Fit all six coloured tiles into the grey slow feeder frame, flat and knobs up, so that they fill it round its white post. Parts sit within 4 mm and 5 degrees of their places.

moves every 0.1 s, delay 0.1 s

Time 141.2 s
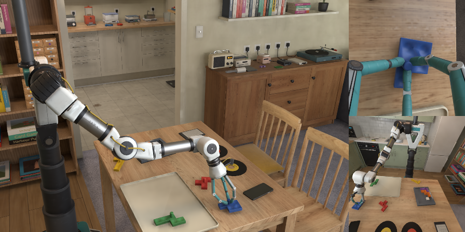C524 R560751578536593491487496401011t500489699i510506699m489507699e443677571

R498480500
R499483500
R498486500
Ri483490492m517489492
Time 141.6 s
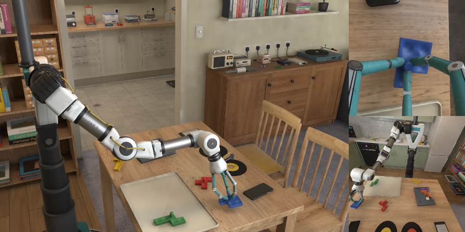C524 R560744578536593491487496401011t500489699i510506699m489507699e443677570

hold
R499498501
hold
hold
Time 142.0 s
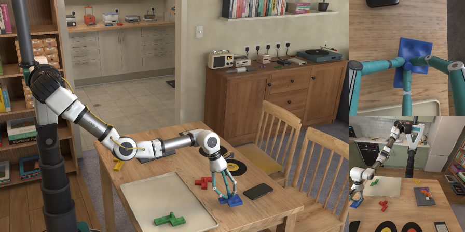C524 R560743578536593491487496401011t500489699i510506699m489507699e443677570

hold
hold
hold
R497498501
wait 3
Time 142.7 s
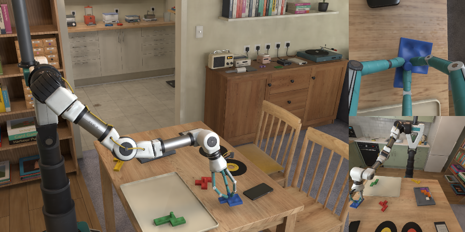C524 R560743578536593491487496401011t500489699i510506699m489507699e443677570

R496491503499497500500
R492484507499494500500e498501492
R483481517500488500500e492507487
R474483527500482500500
R464488537500473501500
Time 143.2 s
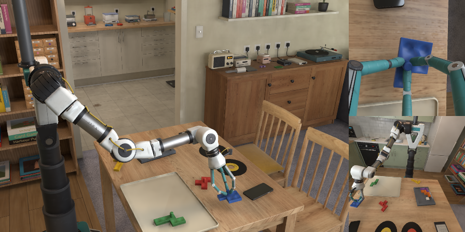C524 R558739580536593493494495400011t500489699i510506699m489507699e442678567

R458492544500466501500
R454495547500460501500
R454498549500457501500e484510479
R456499548499455501500
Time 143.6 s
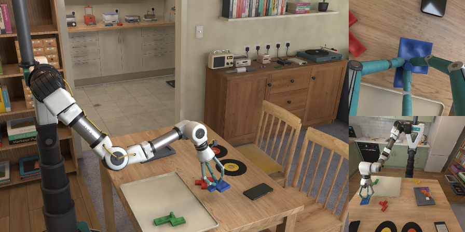C524 R545736595536593506531495405011t500489699i510506699m489507699e434685561

R458499546499455502500
R460500544499455502500
R462499544500455502500
R463499543500454501500
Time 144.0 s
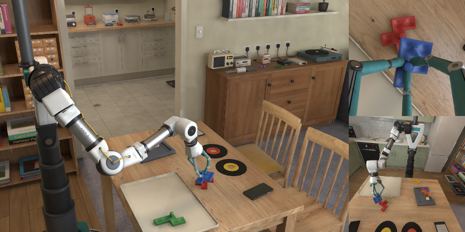C524 R530736613527594522575494435011t500489699i510506699m489507699e430687556

R464499543500454501500
R464499542499455500500
R464499542499455500500
R465499542499455500500
